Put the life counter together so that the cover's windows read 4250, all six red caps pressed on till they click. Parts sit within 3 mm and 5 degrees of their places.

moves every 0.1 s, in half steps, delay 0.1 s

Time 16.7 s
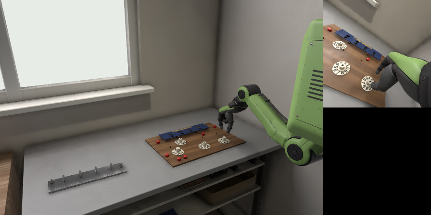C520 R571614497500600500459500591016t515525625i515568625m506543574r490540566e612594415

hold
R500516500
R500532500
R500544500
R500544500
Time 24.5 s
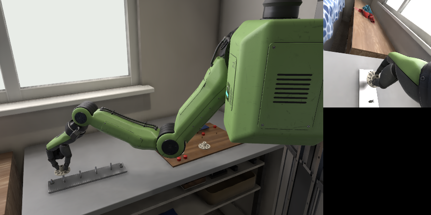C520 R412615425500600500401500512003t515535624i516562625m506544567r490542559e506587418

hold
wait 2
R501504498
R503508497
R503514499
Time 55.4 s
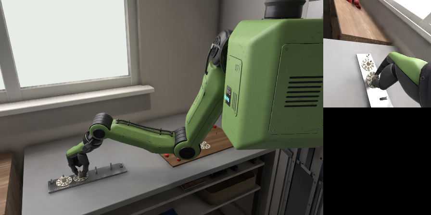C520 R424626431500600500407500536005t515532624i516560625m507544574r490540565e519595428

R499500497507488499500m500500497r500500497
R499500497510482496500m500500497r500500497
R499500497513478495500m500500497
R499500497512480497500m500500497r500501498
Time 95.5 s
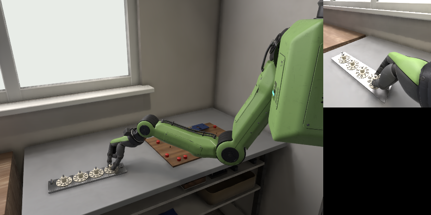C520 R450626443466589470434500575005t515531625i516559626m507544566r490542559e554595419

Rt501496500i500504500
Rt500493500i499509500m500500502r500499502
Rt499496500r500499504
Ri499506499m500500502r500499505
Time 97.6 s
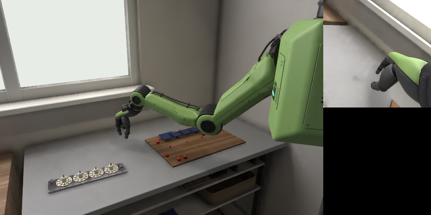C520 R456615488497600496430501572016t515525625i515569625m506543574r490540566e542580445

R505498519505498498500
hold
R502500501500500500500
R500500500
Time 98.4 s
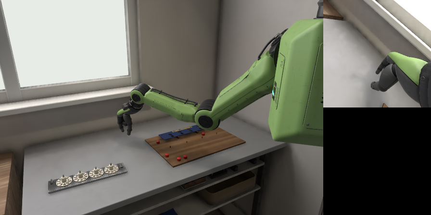C520 R458615494500600500430501571016t515525625i515569625m506543574r490540566e542578448

R507496503 B474501455
R506496501 B469501448
R503498499 B466501444
B467501444
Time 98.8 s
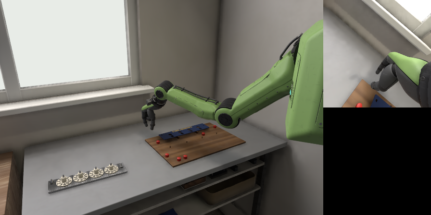C520 R494615511500600500443500582016t515525625i515569625m506543574r490540566e572578451

B471501449
B477500459
R497502501500500500500 B485500476
R496502500 B494499491
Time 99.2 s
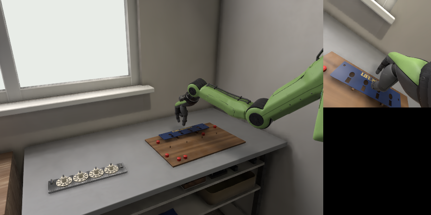C520 R525614519500600500455500589016t515525625i515569625m506543574r490540566e591578449

R494502499
hold
hold
hold
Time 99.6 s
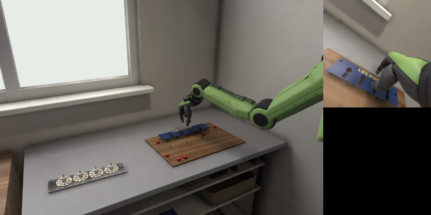C520 R527615519500600500456500590016t515525625i515569625m506543574r490540566e593578448

hold
hold
hold
hold
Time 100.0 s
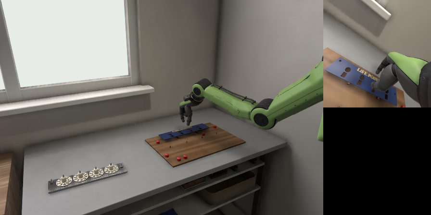C520 R528615519500600500456500590016t515525625i515569625m506543574r490540566e593578449

hold
B500500500
Rt500499500i500502501m500500501
Rt500490501i500511502m499501513
Rt500477501i503523502m499512534
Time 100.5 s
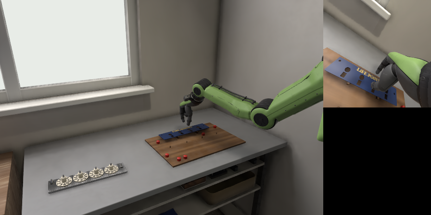C520 R528615519500600500456500590017t515525625i515570626m506543575r490540566e593578449

Rt500469499i506527499m499542547
Rt500472497i505523497m500555536
Ri506516497m501547517
Rm501528502
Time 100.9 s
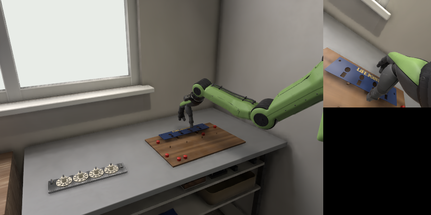C520 R528615519500600500456500590092t515491623i521602625m505594625r490540566e593578449

Rm501513500
hold
hold
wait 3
R496510498500498500500t500504501i500496501m500498500
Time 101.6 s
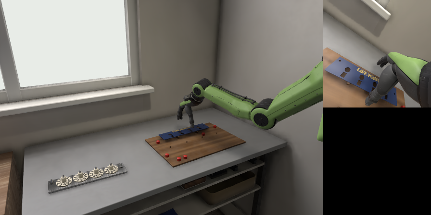C520 R528615519500600500456500590096t515488623i524606624m506607625r490540566e593578449

R493522495500496500500t500516501i500486501m500490500
R492532494500494500500i500485501m500488500
R493538495t500507501i500489500m500488500
R496536498502496501500t500503500m500495500
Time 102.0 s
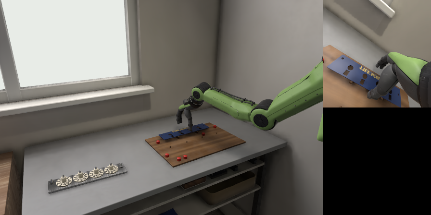C520 R527621518500600500454501589075t515502624i524591625m506595625r490540566e593578447

R498530499m500495500
R500522500t500507500i500499500m500499500r500500499
R500514500500500500500t500501500m500497500r500500501
Rr500500501
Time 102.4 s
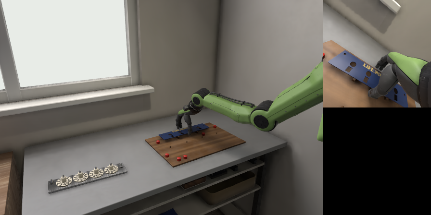C520 R527626518500600500452500588070t515505624i524590625m506591625r490540566e593579447

Rr500500501
hold
Rr500500499
R500500500
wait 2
Rt500505500i500495500m500495500
hold
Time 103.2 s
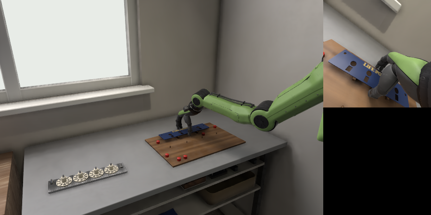C520 R527626518500600500452500588069t515505624i524588625m506589625r490540566e593579447

Rt500505500i500495500m500495500
Rt500505500i500495500m500495500
Rt500505500i500495500m500495500
Ri500495500m500495500
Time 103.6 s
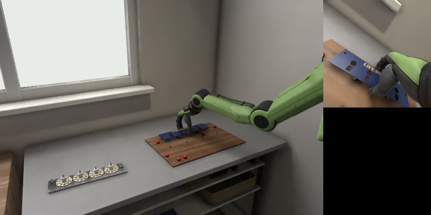C520 R527626518500600500452500588058t515510624i524583625m506583625r490540566e593579447

Rt500501500i500499500m501500500
Rt500506500i500498500m500498500r500500499
Rt500511499i499496499m500497499r500500497
Ri499496500m500496499
Rt501511499i499494500m500494499r500500497
Rr500500497
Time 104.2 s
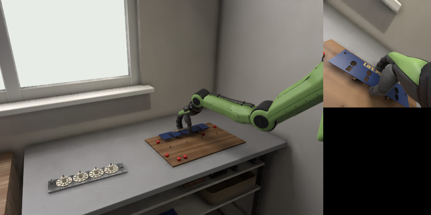C520 R527626518500600500452500588055t515512624i523582625m506582625r490540563e593579447

hold
Rr500500497
hold
Rr500499500
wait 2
Rr500499501
hold
Rr500499501
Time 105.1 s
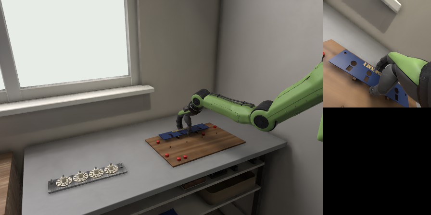C520 R527626518500600500452500588055t515512624i523581626m506581625r490538561e593579447

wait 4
R500470500500502500500
R505442498500504500500
R534436497500512500500
R566452493500520500500
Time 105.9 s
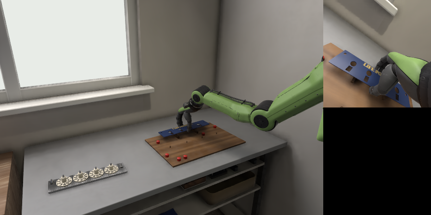C520 R528618518500600500454500589055t515512624i523581626m506581625r490538561e595579447

R591476491500528500500
R602494489500532500500
R605504488498534499500
R603506487498534499500
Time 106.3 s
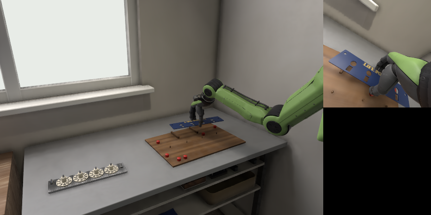C520 R544614517499600501471499596055t515512624i523581626m506581625r490538561e607584447

R600506490500536500500
R595506490500536500500
R588504492498538499500
R579504492498538499500
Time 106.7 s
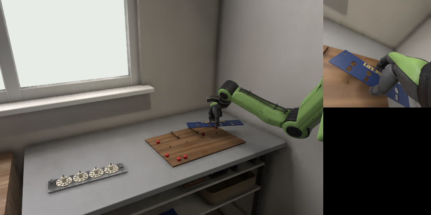C520 R567615514499600501500499600055t515512624i523581626m506581625r490538561e628586447

R572502494501536498500
R564502492501532498500
R548502494501526498500
R532502496498520499500
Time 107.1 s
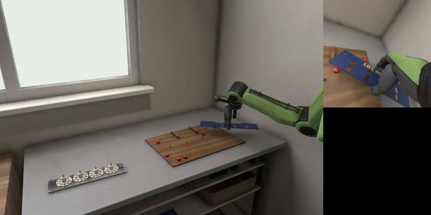C520 R582616512500600501525499597055t515512624i523581626m506581625r490538561e637585447

R515500500
hold
R502498501500500500500
hold
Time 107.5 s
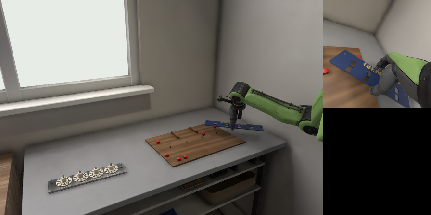C520 R585616512500600501531499595055t515512624i523581626m506581625r490538561e638584448

hold
B500500505
B501500513
B503500524
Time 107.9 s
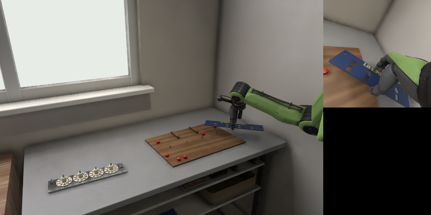C520 R584616512500600501531499595055t515512624i523581626m506581625r490538561e638584448

R496500498 B504500533
B504500542
B505500551
B506500558
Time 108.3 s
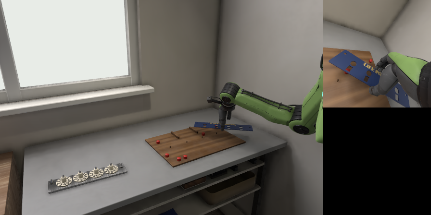C520 R569616510500600501522499597055t515512624i523581626m506581625r490538561e628584450

R498498499 B507500565
B507500570
B508501576
B508501580
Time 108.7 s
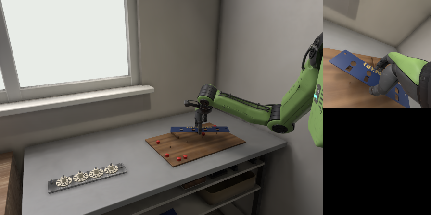C520 R538616500500600501504499600055t515512624i523581626m506581625r490538561e607584453

R498500499 B508501582
B508501582
B509501583
B509501583
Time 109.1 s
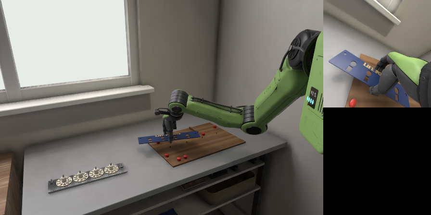C520 R497616476500600501477499597055t515512624i523581626m506581625r490538561e573584448

B508501580
B508501577
B508501572
B507501567
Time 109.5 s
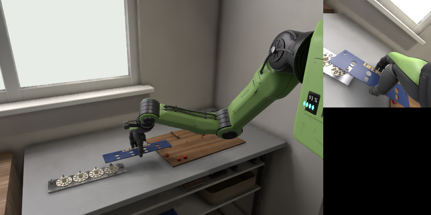C520 R468616448500600501455499589055t515512624i523581626m506581625r490538561e549584438

B506500561
B505500554
B504500546
R502500501 B504500537
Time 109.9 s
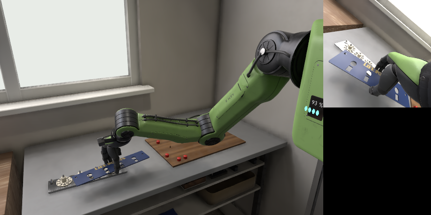C520 R452616423500600501440499580055t515512624i523581626m506581625r490538561e534584428

B503500528
B502500518
B501500508
R502498501
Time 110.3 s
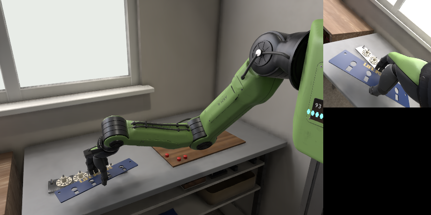C520 R446616411499600501434499575055t515512624i523581626m506581625r490538561e529584424

hold
hold
hold
R489500517500510500500
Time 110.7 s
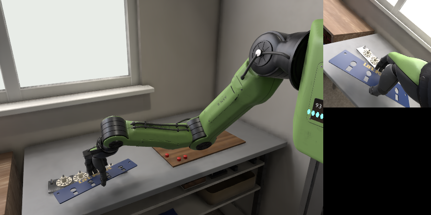C520 R446616411499600501434499575055t515512624i523581626m506581625r490538561e529584424

R476500536500518500500
R463498556500526500500
R456500568500530500500
R452498573500528500500
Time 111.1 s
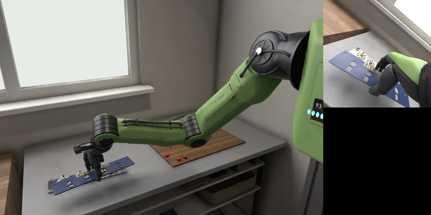C520 R439616422500600501449499586055t515512624i523581626m506581625r490538561e522580424

R456498568500522500500
R466498555502514501500
R478498541501508503500
R489498521
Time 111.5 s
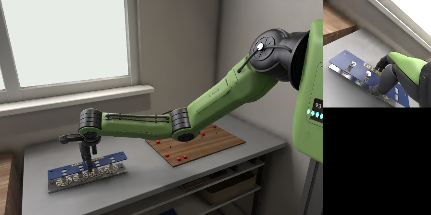C520 R431616434500600501459499591055t515512624i523581626m506581625r490538561e516575423

hold
hold
R502498501
hold
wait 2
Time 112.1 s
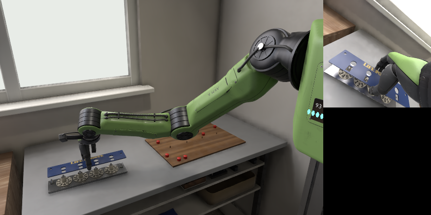C520 R431616435499600501459499591055t515512624i523581626m506581625r490538561e516575424

hold
hold
R501498498
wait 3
R501504498
R501514498e498514499
R500524500e498526499
R500524500e496526498
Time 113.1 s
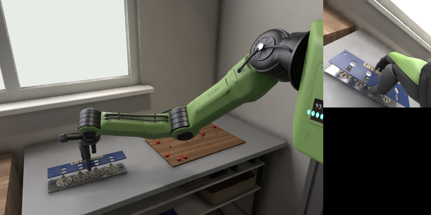C520 R431617434499600501459499591055t515512624i523581626m506581625r490538561e516576424

R498512499e498514499
R500502500500500500500
hold
R500498500
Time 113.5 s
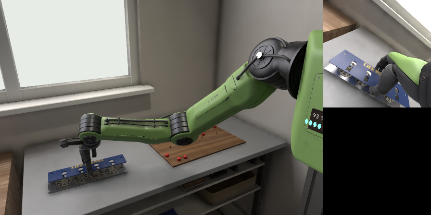C520 R431621434499600501459499591055t515512624i523581626m506581625r490538561e515580424

hold
hold
R500500496498500499500
R498500490
R498502490
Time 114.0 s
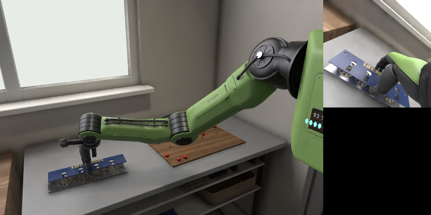C520 R431621434500600500459499591055t515512624i523581626m506581625r490538561e515580423

R499506493
R501508498499500502500
R500510500
R500506500
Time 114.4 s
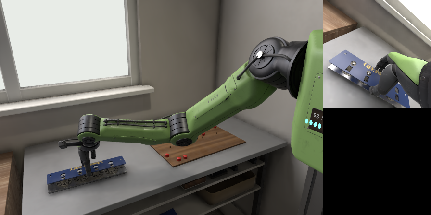C520 R431622433499600499459500591055t515512624i523581626m506581625r490538561e515580422

hold
hold
hold
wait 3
R500498500501500503500
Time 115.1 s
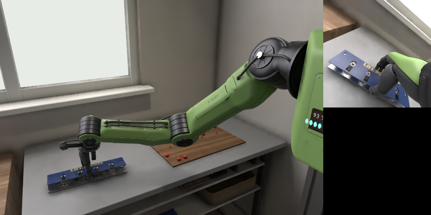C520 R431623433499600499459500591055t515512624i523581626m506581625r490538561e515580422

R502498501501500507500
R502500501
hold
R499504497
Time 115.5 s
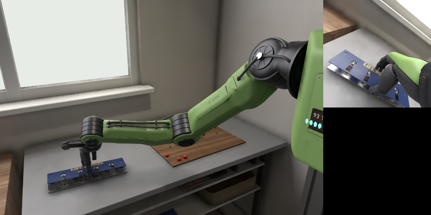C520 R431623433496600500459499591055t515512624i523581626m506581625r490538561e517581423

R499506497
R500506500499500502500
R502506501
hold
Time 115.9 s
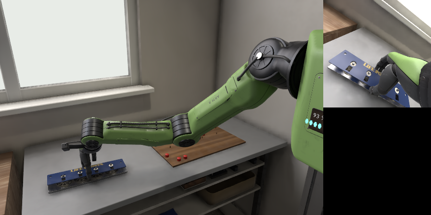C520 R431624433495600499459499591055t515512624i523581626m506581625r490538561e517581423

hold
hold
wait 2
R498500499
R497500501501500498500
